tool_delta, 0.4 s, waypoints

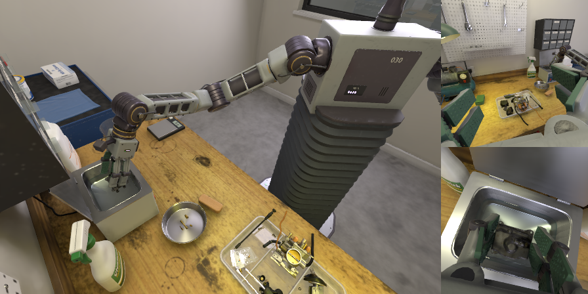R -325 547 434, -36 88 -33, -67 1 74, 59. L 606 267 356, -91 15 -38, -41 -26 87, 112. Camera 722, 2 69 72, 100 -3 0

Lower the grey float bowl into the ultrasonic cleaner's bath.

R481511562498499503487 L500500500500500500500
